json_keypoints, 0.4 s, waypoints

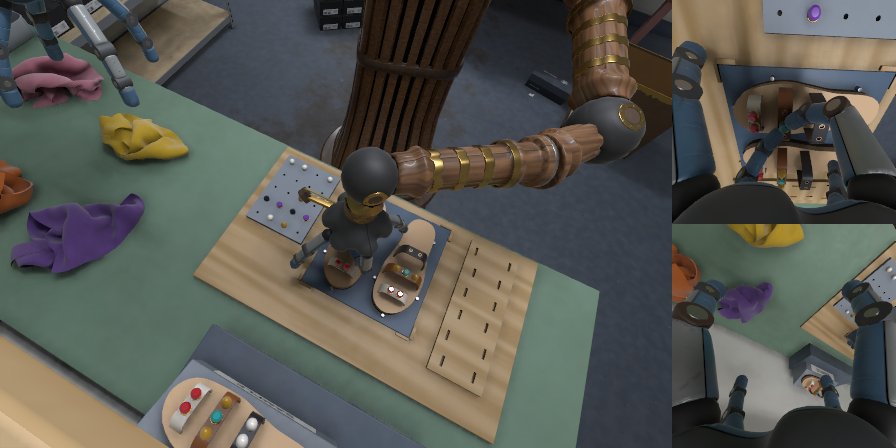R 555 -607 350, 28 1 -96, 47 87 14, 195, tips 0 -110 179, 109 0 179, 0 109 179, -109 0 179. L 686 -135 77, 0 1 -100, -89 -46 0, 12, tips 0 16 162, 128 0 170, -1 -16 162, -129 0 170. Camera 945 -174 743, -42 0 -91, -13 99 6
{"right": {"points": [522.0, -608.5, 465.2, 504.7, -701.2, 334.5, 606.1, -513.7, 365.4], "thumb": [0.0, -109.6, 178.9], "index": [109.4, 0.0, 179.0], "middle": [0.0, 109.4, 179.0], "ring": [-109.4, 0.0, 179.0]}, "left": {"points": [686.1, -135.5, 197.1, 671.9, -142.1, 77.1, 700.2, -127.5, 77.2], "thumb": [0.0, 15.8, 161.9], "index": [128.3, 0.0, 169.9], "middle": [-1.1, -15.7, 161.9], "ring": [-128.6, 0.0, 169.9]}}

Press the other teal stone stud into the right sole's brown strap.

{"right": {"points": [522.7, -609.4, 465.4, 505.9, -701.8, 334.3, 605.3, -513.3, 365.7]}, "left": {"points": [686.5, -135.1, 206.1, 670.1, -143.0, 86.1, 702.6, -126.6, 86.1], "thumb": [0.0, 19.2, 161.8], "index": [128.4, 0.0, 169.8], "middle": [-1.1, -19.3, 161.8], "ring": [-129.5, 0.0, 169.9]}}
